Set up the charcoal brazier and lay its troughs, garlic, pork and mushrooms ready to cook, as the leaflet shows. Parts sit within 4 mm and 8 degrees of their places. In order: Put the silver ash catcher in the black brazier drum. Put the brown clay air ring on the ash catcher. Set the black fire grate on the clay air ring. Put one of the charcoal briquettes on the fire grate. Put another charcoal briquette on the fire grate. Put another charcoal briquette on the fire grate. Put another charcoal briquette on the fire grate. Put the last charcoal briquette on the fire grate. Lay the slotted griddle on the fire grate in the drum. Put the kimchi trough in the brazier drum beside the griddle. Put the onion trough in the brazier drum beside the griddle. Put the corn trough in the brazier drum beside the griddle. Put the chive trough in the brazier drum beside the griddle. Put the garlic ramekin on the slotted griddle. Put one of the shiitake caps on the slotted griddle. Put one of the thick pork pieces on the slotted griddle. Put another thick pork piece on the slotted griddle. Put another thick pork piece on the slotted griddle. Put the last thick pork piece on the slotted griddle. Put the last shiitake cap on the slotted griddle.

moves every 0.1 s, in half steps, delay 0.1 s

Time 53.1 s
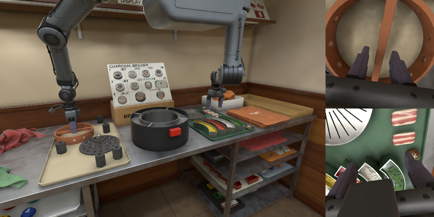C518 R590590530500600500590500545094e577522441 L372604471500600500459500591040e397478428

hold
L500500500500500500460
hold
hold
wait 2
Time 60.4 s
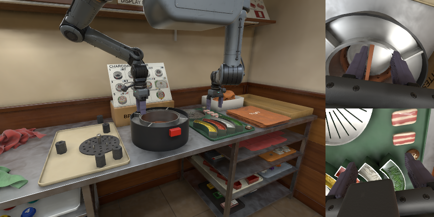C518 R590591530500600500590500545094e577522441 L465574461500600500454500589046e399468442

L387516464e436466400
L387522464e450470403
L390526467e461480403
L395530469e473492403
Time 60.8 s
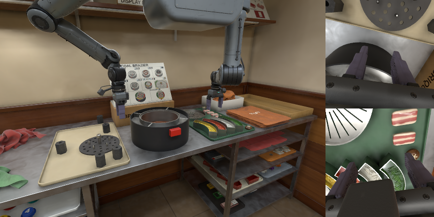C518 R590590530500600500590500545094e577522441 L443577454500600500454500589046e389462426

L409534469e484496425
L425536476
L445538485
L463538489
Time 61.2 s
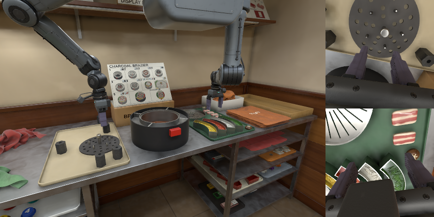C518 R589590530500600500590500545094e577522441 L421586447500600500454500589046e385461409

L482530493
L493520499
L499510501
hold
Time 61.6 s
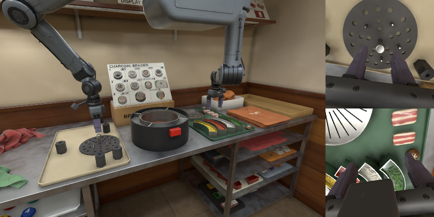C518 R590590530500600500590500545094e577522441 L417591446500600500454500589046e386463409

hold
hold
L500524500
L499550501
L501564501
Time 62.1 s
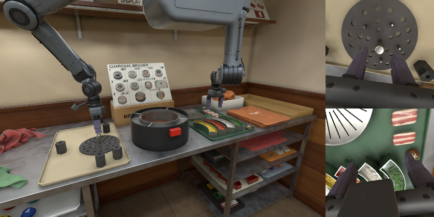C518 R589591530500600500589500545094e577522441 L417595446500600500454500589046e387467412

L500564500e520538528
L500548500
L500528500
L499512499
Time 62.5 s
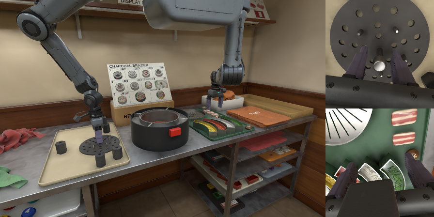C518 R590590530500600500590500545094e577522441 L417607446500600500454500589046e391473416

hold
hold
L501500501500500500460
L500500500500500500460
L500500500500500500460
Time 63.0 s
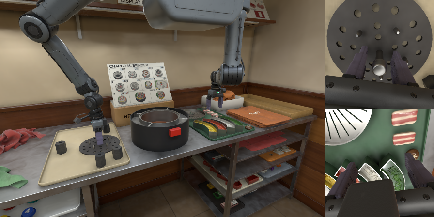C518 R590590530500600500590500545094e577522441 L417608446500600500454500589046e391474416

hold
hold
L500500500500500500462
hold
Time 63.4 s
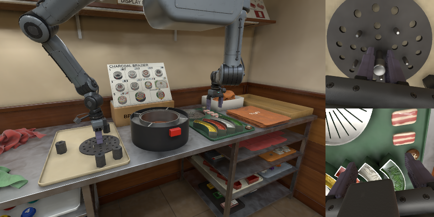C518 R590590530500600500590500545094e577522441 L417608446500600500454500589021e391474416

hold
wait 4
L500486500
L500470500
L497442503
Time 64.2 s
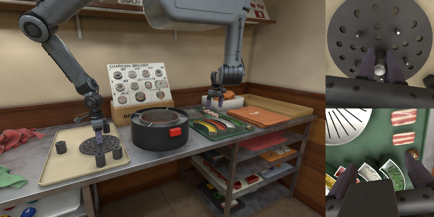C518 R590590530500600500590500545094e577522441 L417607446500600500454500589021e391474416

L496410504
L500394503e473436465
L507392504e479440468
L523398508e486452477
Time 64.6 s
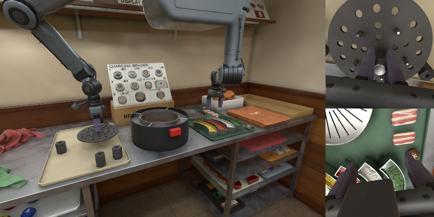C518 R590590530500600500589500545094e577522441 L418586446500600500454500589022e385460408

L540406514
L564424521
L581440526500498500500
L593458531
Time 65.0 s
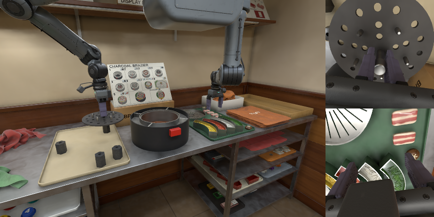C518 R590590529500600500589500545094e577522441 L428571449500600500453500588021e384456408

L599474531e526518596
L602486531e537526604
L603492532500498500500e547534603
L601498532e557538599
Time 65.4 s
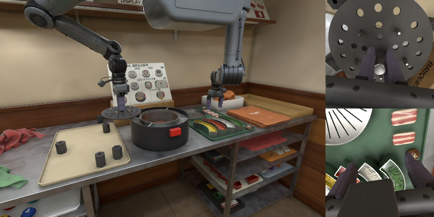C518 R590590530500600500590500545094e577522441 L450567456499600500452500588021e389460427

L601500532e566536596
L601502532e574534590
L601502532501498499500e580530582
L596502531e580526570
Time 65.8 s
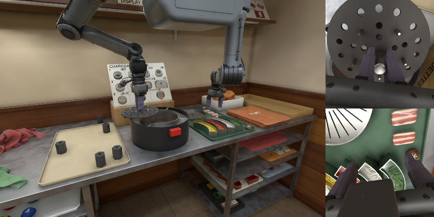C518 R590590530500600500589500545094e577522441 L475569464500600500451500587021e408471453

L588500528e578524558
L574498522e567520544
L558498518e555514532
L538496513e537506522
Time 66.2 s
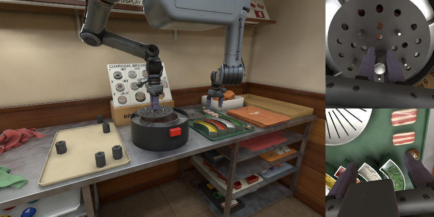C518 R590590530500600500590500545094e577522441 L491570468500600500451500587021e421475461

L524494507e523500514
L510496504e510500504
L503498503e503502500
hold
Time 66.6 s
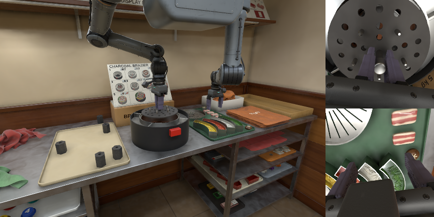C518 R590590529500600500589500545094e577522441 L495571470500600500451500587021e427477464

L500494500
hold
hold
L499508501499490501500
L499522501497482503500
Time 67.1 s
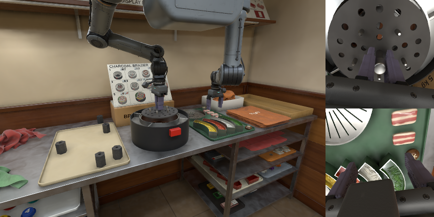C518 R590590530500600500589500545094e577522441 L496571470500600500451500587021e427477464

L500528500500488503500
L500528500e507512496
L499532501e506514494
L499538501e507516493
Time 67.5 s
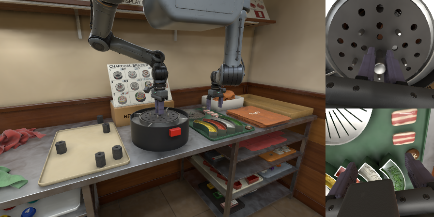C518 R590590529500600500590500545094e577522441 L495579470498600500444499583021e429481463

L500540500e508518491
L500536500e508516491
L500532500e508514494
L499524501e507510496
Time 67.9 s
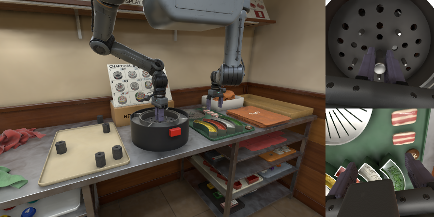C518 R590590529500600500590500545094e577522441 L495589470498600500444499583021e431486461

L500516500e506508497
L500508500e504504499
L499500501e501502499
L499496501
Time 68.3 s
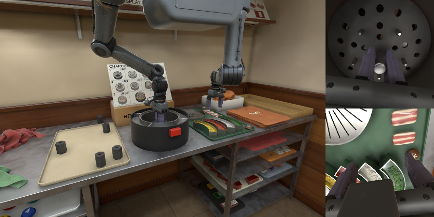C518 R590590529500600500589500545094e577522441 L495594470498600500444499583021e432488460

hold
hold
L499504501500500500513
hold
hold
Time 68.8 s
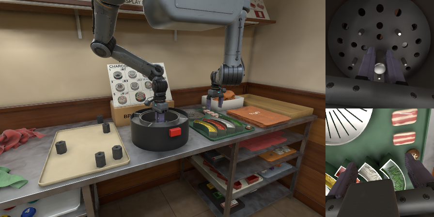C518 R589591529500600500589500545094e577522441 L495594470498600500444499583025e432488460

hold
hold
hold
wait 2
L500462500
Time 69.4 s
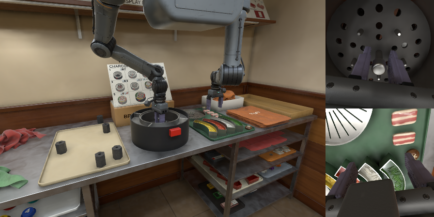C518 R590590530500600500590500545094e577522441 L495595470498600500444499583034e432488459

L499426499e480466514
L489406492500502500500e470454516
L477402475500506500519e460452509
L454422449500512500500e443458489
